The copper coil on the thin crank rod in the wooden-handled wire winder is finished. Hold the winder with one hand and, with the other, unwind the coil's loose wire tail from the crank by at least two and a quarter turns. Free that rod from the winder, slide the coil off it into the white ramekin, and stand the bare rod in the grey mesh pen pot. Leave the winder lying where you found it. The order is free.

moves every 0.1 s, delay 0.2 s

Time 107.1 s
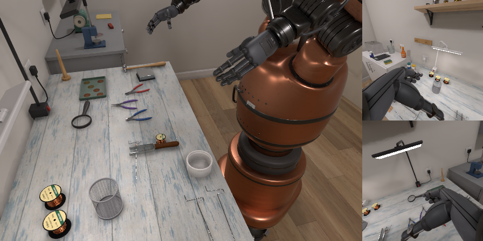C539 R476583501478551417409519536081t513490603i518589604m503590605r489590602e556497541 L523561378430563533540496591081t513510603i518411604m503411605r489410602e624485398

hold
R500501500 L500502500
R500506500e500507500 L500507500e500507500
R500514500e501514500 L500513500e501515501
R500520500e500520500 L500519500e501520500
R500524500e497522500 L500524500e498521498
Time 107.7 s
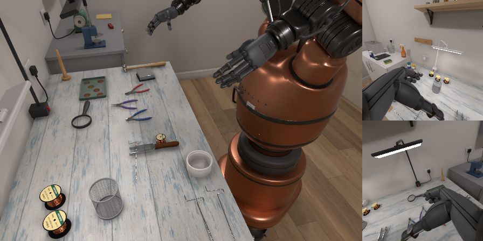C539 R475585501478551417409519536081t513490603i518589604m503590605r489590602e555498541 L522564378430563533540496591081t513510603i518411604m503411605r489410602e623486398

R500525500e496523500 L501526500e496521498
R500523500e498521500 L500523500e498520499
R501520500e500520500 L500520500e500520500
R501520500e501520500 L500519500e500520500
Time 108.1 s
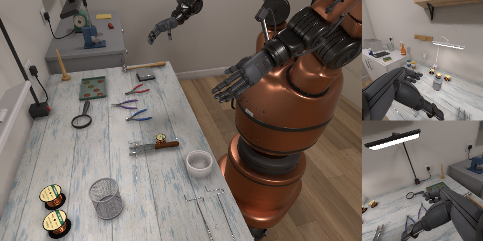C539 R475596501478551417409519536081t513490603i518589604m503590605r489590602e554507541 L523574377430563533540496592081t513510603i518411604m503411605r489410602e623495397

R500520500e500521500 L500519500e501520500
R500520500e500520500 L500520500e501520500
R500519500e501520500 L500519500e501520501
R500519500e501520500 L501519500e501520501
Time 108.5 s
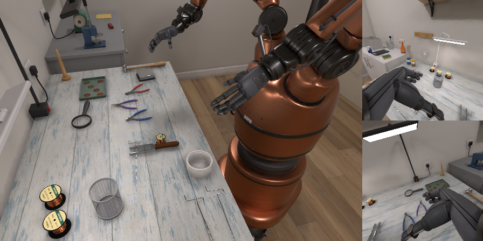C539 R475605501478551417409519536081t513490603i518589604m503590605r489590602e554516542 L522583378430563533540496591081t513510603i518411604m503411605r489410602e622504397

R500520500e500520500 L501520500e500520500
R500520500e500520500 L500520500e500520500
R500518500e502519500 L500518500e501520501
R500513500e506517500 L500513500e505520503
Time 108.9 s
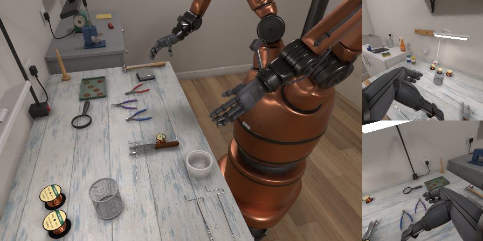C539 R475613501478551417409519536081t513490603i518589604m503590605r489590602e554525542 L523592378430563533540496591081t513510603i518411604m503411605r489410602e623513397

R501506501e505510500 L501507500e504512502
hold
R500499500 L500499500
hold
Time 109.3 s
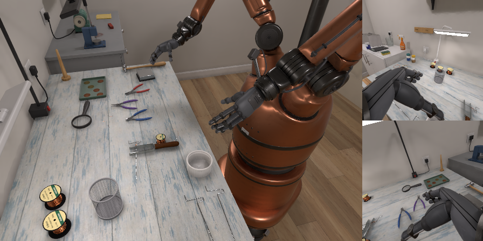C539 R476618502478551417409519536081t513490603i518589604m503590605r489590602e556532542 L523596378430563533540496591081t513510603i518411604m503411605r489410602e624521398

hold
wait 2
Li501500500r500511501
Lm501500500r500539494
Li502500500m502500500r501552474
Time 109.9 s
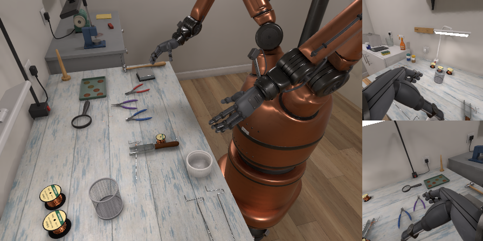C539 R476618502478551417409519536081t513490603i518589604m503590605r489590602e556532542 L523596378430563533540496591081t513510603i518411604m503411605r489410602e624520398

Lr502542458
Lr502520460
Lr501505477
hold
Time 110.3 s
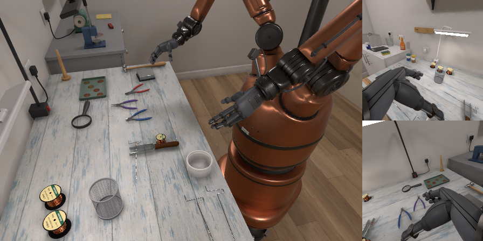C539 R476618502478551417409519536081t513490603i518589604m503590605r489590602e556532542 L523596378430563533540496591081t513510603i519411604m505411605r491462580e624520398

Lr500500497
Rm500498500
Ri498500500m500483498r500489501
Ri496500500m500460486r500467495
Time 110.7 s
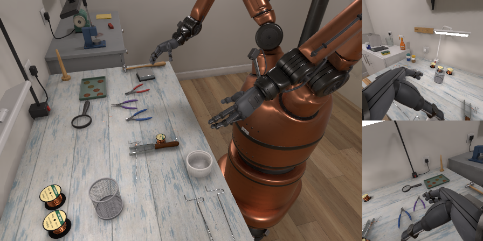C539 R476618502478551417409519536081t513490603i518589604m503590605r489590602e556532542 L523596378430563533540496591081t513511603i520411604m505411605r492466556e624520398

Ri495500500m501452466r501448474
Rm502465461r502455458
Rm502485471r502477459
hold
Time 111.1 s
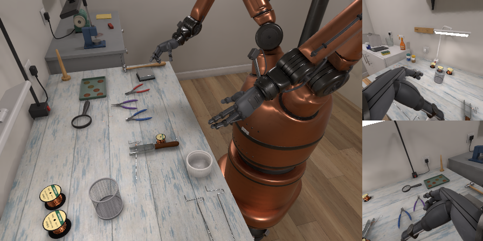C539 R476618502478551417409519536064t513490603i514589604m504544584r490546589e556532542 L523596378430563533540496591081t513511603i520411604m505411605r491466556e624520398

Rm500499495r501501492
Rm500500498r500500497 Lt500498501i500502501m500502500
L497501500499502500500t500496501i500504501r500500499
L493502501497504501500t500499500i500503501m500501500
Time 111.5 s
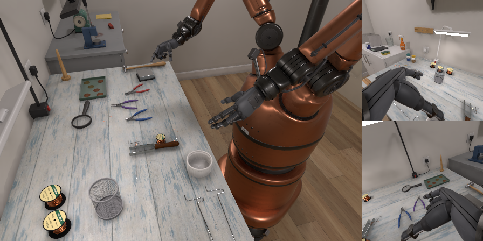C539 R476618502478551417409519536060t513489603i513587604m505537563r492534557e556532542 L523596378430563533540496591081t513511603i520411604m505411605r491466556e624520398

L487503503494508501500t500494501i500505501m500505500
L482504505491512502500t500493500i500505500m500507500
L478505506489515502500m500511500r500500501
L477505507489516503500t500493500i500505499m500507500
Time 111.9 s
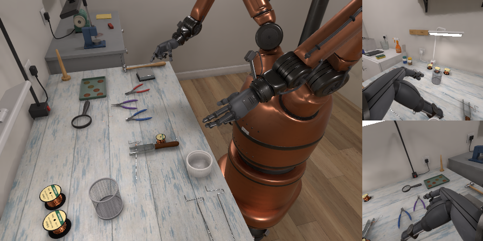C539 R476618502478551417409519536060t513489603i513587604m505537562r492534555e556532542 L519597378432565535548503588078t513506604i520416606m505414605r491466555e621521397

L477505507489515503500t500494500i500510500m500511500
L478505507489515503500t500494500i500511500m500505500
L480506508489515502500t500494500i500505500m500505500
L483508510488515502500t500494500i500504500m500504500
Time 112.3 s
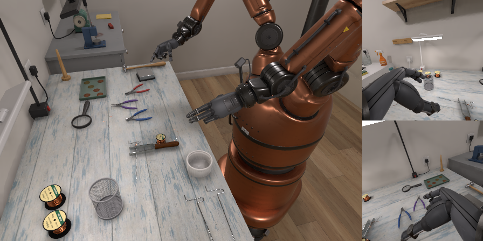C539 R476618502478551417409519536060t513489603i513587604m505537562r492534555e556532542 L509600381438569538566519573059t513497604i520425605m505426605r491466556e609522393

L487510512488516503500t500496500i500501500m500502500
L489510514489516503500t500487499i500507499m500506499r500500498
L491511515489515502500t500498500i500501500m500501500r500500499
L491511515489515502500m500501500
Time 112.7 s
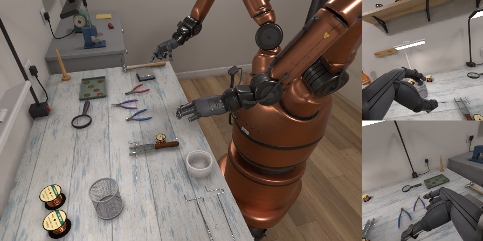C539 R476618502478551417409519536060t513489603i513587604m505537562r492534555e556532542 L501604387446574540581534548046t513490604i520432605m505430605r491466556e597525390

L491511515489515503500r500500501
L491511514489515503500
R499500497501498501500 L490511513489516502500
R497501493503496502500 L489511511489516502500
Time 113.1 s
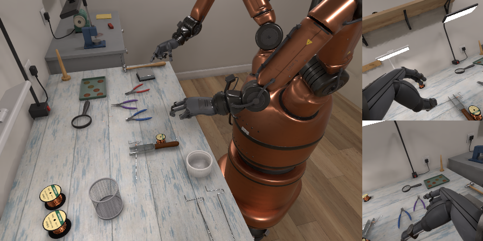C539 R476618502478551417409519536060t513489603i513587604m505537562r492534555e556532542 L498609392451579538587542525045t513489604i520432605m505432605r491466555e591527389

R493503488506493504500 L489512510489515503500
R491505482509490506500 L489512509489515503500
R489506478511488507500 L489512509488515502500
R488505478511487507500 L489511509488515502500
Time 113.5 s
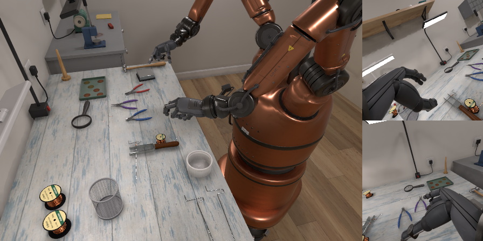C539 R474619498482556419405513530060t513489603i513587604m505537562r492534555e554533541 L493614397457583535588547497046t513490604i520432605m505432605r491466556e584531388

R488505478511487507500 L489511509489515502500
R489506478512487507500 L489512509489515502500e480510504
R489506478512486508500 L489513508489515503500
R488507479511486508500 L490513507489515503500
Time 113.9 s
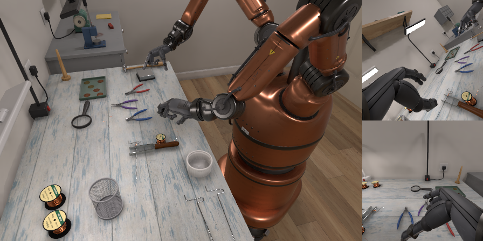C539 R469622488491568427401499512060t513489603i513587604m505537562r492534555e547536537 L488619401462588529583546469046t513490604i520432605m505432605r491466556e576535388

R488507479511487507500 L490513506489515502500
R489506478512487507500 L490513505489516502500
R489506479512487508500 L490514505488516502500
R488507480511487508500 L491514506488515502500
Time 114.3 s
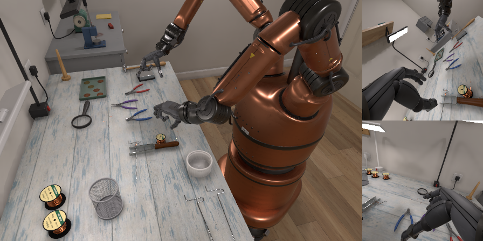C539 R464626479497579439401488490060t513489603i513587604m505537562r492534555e540539533 L484625404464591522571542443046t513490604i520432605m505432605r491466556e568539390

R488507480511487507500 L491514506489515503500
R488507480512487507500 L491514504489515503500
R488507480512487507500 L490514503489515502500
R488507481511487507500 L490514502489515502500
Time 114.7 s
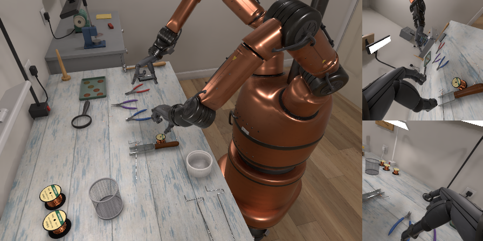C539 R459629471498588453407481468060t513489603i513587604m505537562r492534555e534543527 L479632406465593514554532422046t513490604i520432605m505432605r491466556e561545392

R488507482511487507500 L490514502488515502500
R488507482511487507500 L491514502488515503500
R488507481512486508500 L490515502489515503500
R487507482512486508500 L490517502489515502500
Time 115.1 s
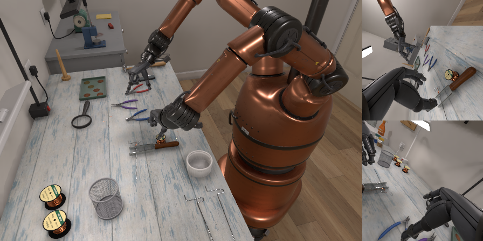C539 R453633463497595468418479447060t513489603i513587604m505537562r492534555e529547519 L475638407465593506533518408046t513490604i520432605m505432605r491466556e554551395

R487507483511487507500 L489524506492511501500
R488507484511488507500 L487533510496505501500
R490506486509490506500 L489533510
R493504490506493504500 L492525508
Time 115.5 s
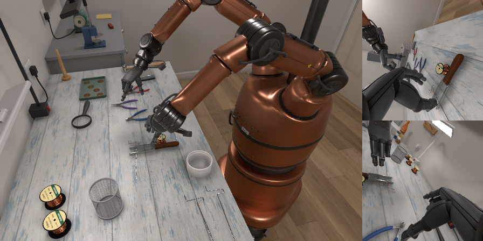C539 R447636455490598486435483426060t513489603i513587604m505537562r492534555e525553504 L469650409463593500515506401046t513490604i520432605m505432605r491466556e545561400

R497502495503496502500 L496513505500500500500
L499505503
R500499500
L500499500
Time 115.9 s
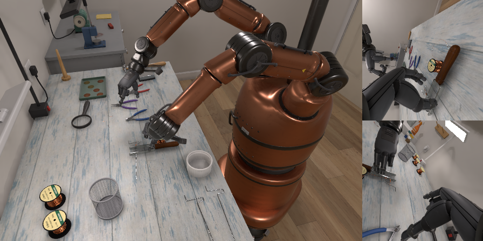C539 R445638452487599491441485421060t513489603i513587604m505537562r492534555e524555500 L467657411463593500515506401046t513490604i520432605m505432605r491466556e542567401

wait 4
L500499500
hold
L501499500
L501499500
L500500500
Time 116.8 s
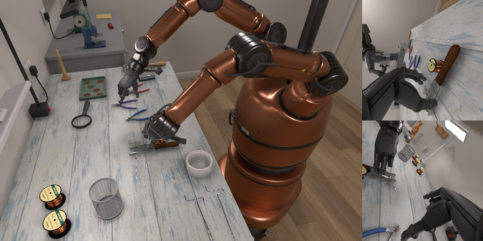C539 R445638452487599491441485421060t513489603i513587604m505537562r492534555e524555500 L467657411462593500515506401046t513490604i520432605m505432605r491466556e542567401

L500503500
L500507500t500499500i500501500m500501500
L500512500
L500514500
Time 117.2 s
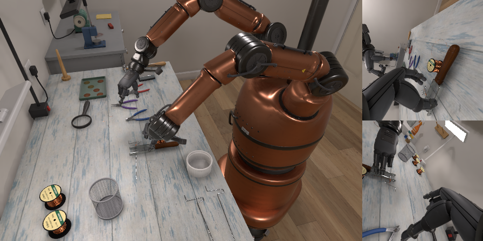C539 R445638452487599491441485421060t513489603i513587604m505537562r492534555e524555500 L467658411463593500515506401046t513490604i520432605m505432605r491466556e542568401

L500512501
L500507501
hold
hold
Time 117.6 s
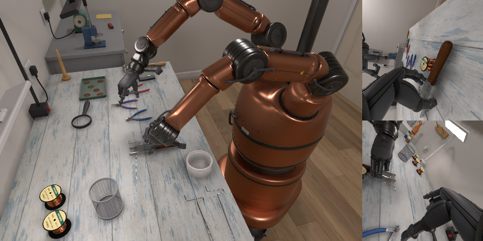C539 R445638452487599491441485421060t513489603i513587604m505537562r492534555e524555500 L466663411463593500515505401044t513489604i520432605m505432605r491466556e540572400

Lt500498500i500502500m500502500
Lt500495500i500505500m500505500
hold
Lt500495500i500505500m500505500
Lt500496500i500505500m500505500
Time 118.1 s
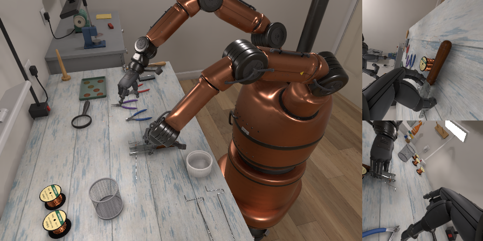C539 R445638452487599491441485421060t513489603i513587604m505537562r492534555e524555500 L467663412463593500515505401039t513486604i520435605m505435605r491466556e540572400

Lt500496500i500505500m500505500
Lt500496500i500505500m500505500
Lt499500500i500501500m500501500
Lt500493499i500503499m500503499r500500499
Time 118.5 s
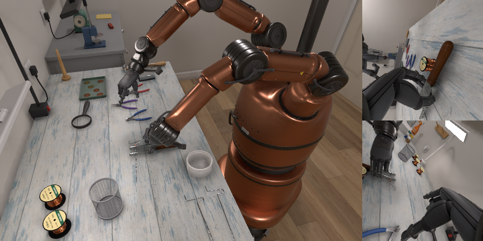C539 R445638452487599491441485421060t513489603i513587604m505537562r492534555e524555500 L467663412462593500515506401030t513483604i520440606m505440605r491466556e540572400

Lt501486497i499506498m500505498r500500497
Lt501482496i499508498m500507497
Lt501484496
Lt501483495i499509498m500509497r500500498
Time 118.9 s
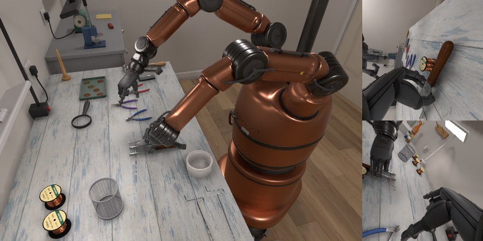C539 R445638452487599491441485421060t513489603i513587604m505537562r492534555e524555500 L467663412463593499515505401027t513481604i520441605m505441605r491466554e540572400

Lr500500498
Lr500500498
Lr500500498
hold
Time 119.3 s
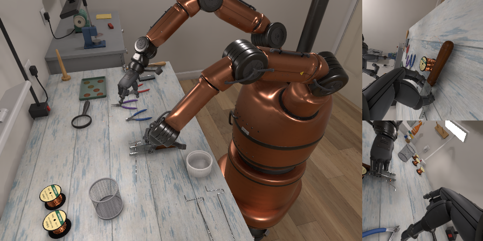C539 R445638452487599491441485421060t513489603i513587604m505537562r492534555e524555500 L467663412463593499515505401027t513481604i519442605m506442605r492466551e540572400

L501496499r500499498
L501493499501501501500
L502490498502503502500
L503489497503506502500r500499498
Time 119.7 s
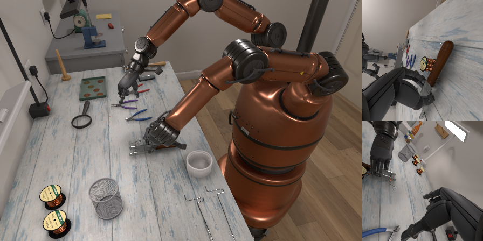C539 R445638452487599491441485421060t513489603i513587604m505537562r492534555e524555500 L467663411462593500515506401027t513481604i519442605m506442605r491465549e540572400

R501501496 L504491496504509502500
R501502491 L505495496505510502500
R500504482 L505498496505511503500
R500507474 L505498496505511503500
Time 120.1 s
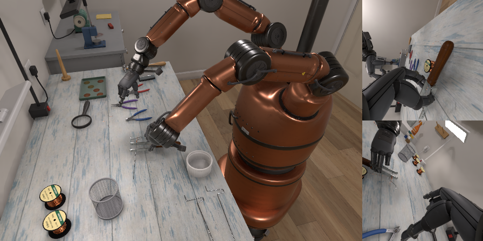C539 R445638450487599491441485421060t513489603i513587604m505537562r492534555e524556499 L468659410460591510502512401027t513481604i519442605m506442605r491464547e541573397

R501510467 L504499497505511503500
R501510464 L504500497505510503500
R501510463 L503502498508506501500
R501510462 L501503498510502499500
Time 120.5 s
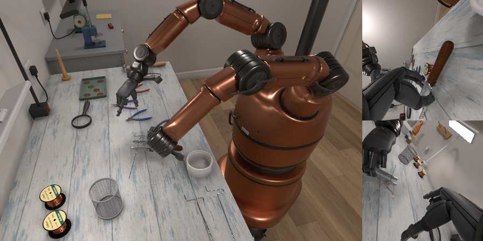C539 R445641439487599491441485421060t513489603i513587604m505537562r492534555e523559492 L470658409458588521487518402027t513481604i519442605m506442605r491464547e541577394

R501510463 L500503499509500498500
R501510466 L500502500507500499500
R501508471 L501501500
R501506477 L501501500t503483496
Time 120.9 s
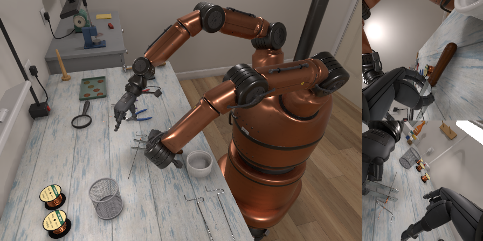C539 R445646423487599491441485421060t513489603i513587604m505537562r492534555e524567480 L470659409460585534484530406027t512481604i519442605m506441605r491464547e541585391

R500504483
R500503487
R500501493
hold
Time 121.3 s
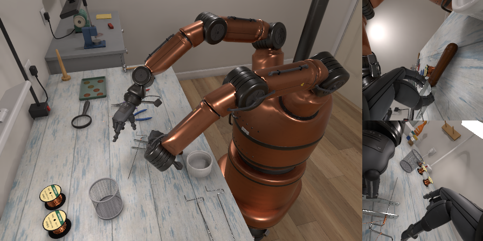C539 R445649413487599490441485421060t513489603i513587604m505537562r492534555e525575471 L470660409460585535484531406027t512480604i519442605m506441605r491464547e541587390

hold
hold
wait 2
R500499501 L500500501
hold
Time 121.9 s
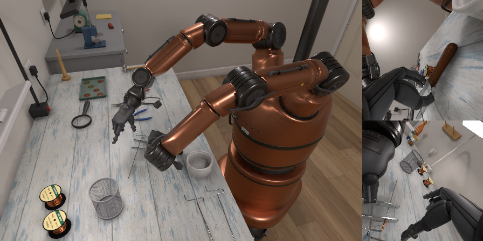C539 R445649412487599490441485421060t513489603i513587604m505537562r492534555e525575471 L470660409460585535484531406027t512480604i519442605m506441605r491464547e541587390

R500500501501501500500 Lt504484496m499509497
hold
R500499500500500500500
R500499500
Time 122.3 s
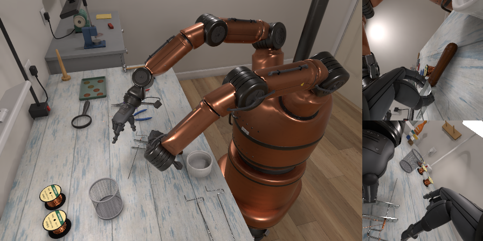C539 R445649412487599491441485421060t513489603i513587604m505537562r492534555e525575471 L470660409460585535484531406027t512481604i519442605m506441605r491464547e541587391

R501500500
R502504501
R503509501
R504513502
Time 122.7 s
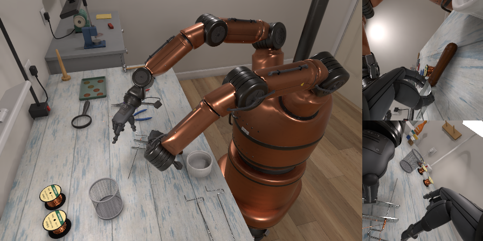C539 R446650412487599491441485421060t513489603i513587604m505537562r492534555e525575471 L470660409460585535484531406027t513481604i519442605m505441605r491464547e541587391

R505514503e498503502
R505514503e498503502
R505514502e497504503
R506512501e497502505
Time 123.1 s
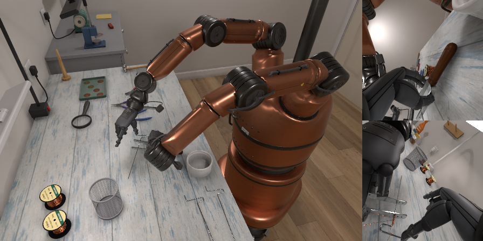C539 R447656413487599491441485421060t513489603i513587604m505537562r492534555e524577472 L470660409460585535484531406027t513481604i519442605m505441605r491464547e541587391

R506508501e498500505
R502498502e499497502
R498489502e501494500
R498484503e503490500
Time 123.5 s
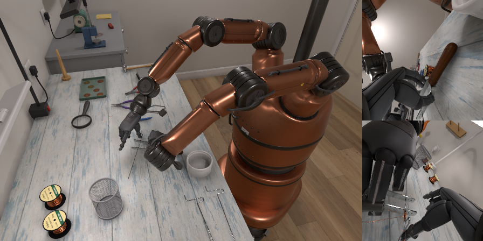C539 R449659414487599491440485421060t512489603i513587604m505537562r492534555e523577474 L470660409460585535484531406027t513480604i519442605m505441605r491464547e541587391

R501484504e503487502
R506485504e503483505 Lt505484496
R510486503e504481507
R514492500e505483506
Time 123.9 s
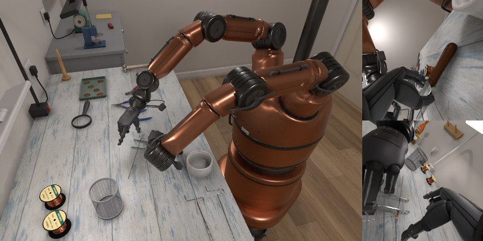C539 R449653415487599491440485421060t513489603i513587604m505537562r492534555e524573474 L470660409460585535484531406027t513480604i519442605m505441605r491464547e541587391

R516497496e503488504
R515500492e503493501
R512502490e502498497
R507505487e504503491
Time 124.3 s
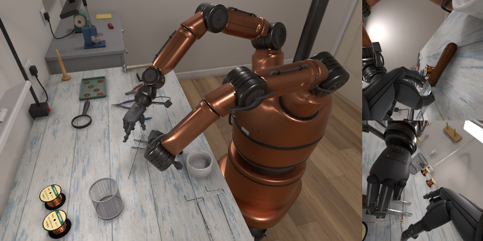C539 R455650414487599491440485421060t513489603i513587604m505537562r492534555e526566476 L470660409460585535484531406027t513481604i519442605m505441605r491464547e541587391

R501505487e504508486
R492503493e503511487
R486499499e501511491
R484498502e500511494
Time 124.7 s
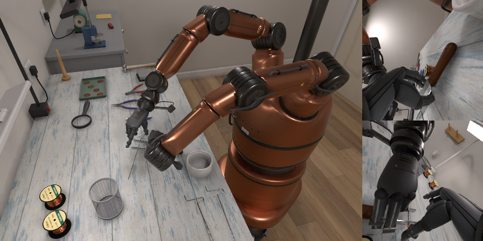C539 R456652409487599491440485421060t513489603i513587604m505537562r492534555e527568472 L470660409460585535484531406027t513481604i519442605m505441605r491464547e541587391

R488498502e499509496
R498499500e499502500
R507499499e500494503
R510500502e500490507
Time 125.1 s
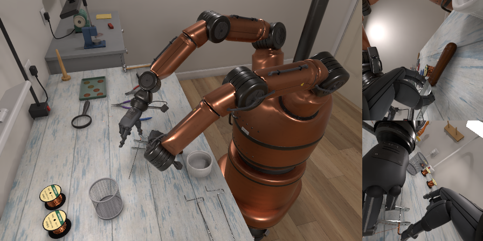C539 R452652410487599491441485421060t513489603i513587604m505537562r492534555e527572470 L470660409460585535484531406027t514481604i519441605m505441605r491464547e541587391

R511501505e498490510
R508502509e496492514
R505504511e494495516
R502506510e494499514
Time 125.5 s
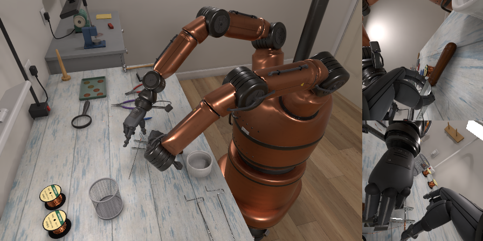C539 R455652411487599491440485421060t513489603i513587604m505537562r492534555e527568472 L470660409460585535484531406027t514481604i519441605m505441605r491464547e541587391

R501507507e494503510
R498505506e496504506
R493502507e497504502
R491502505e498506498
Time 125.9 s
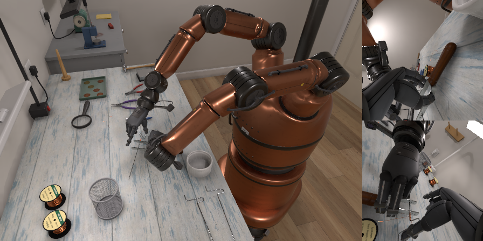C539 R456655415487599491440485421060t513489603i513587604m505537562r492534555e524568478 L470660409460585535484531406027t514481604i519441605m505441605r491464547e541587391

R489503503e500508495 Lt503484496i500509498m499510496
R489504500e500511492
R489503498e500512491
R490504495e501514490
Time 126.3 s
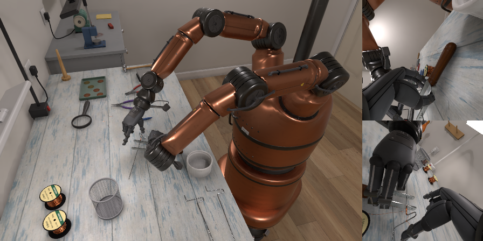C539 R451656417487599491440485421060t513489603i513587604m505537562r492534555e523572477 L470660409460585535484531406027t514481604i520442605m505441605r491464547e541587391

R491504492e502515489
R494503491e501514489
R496502491e502511492
R499501494e501506496
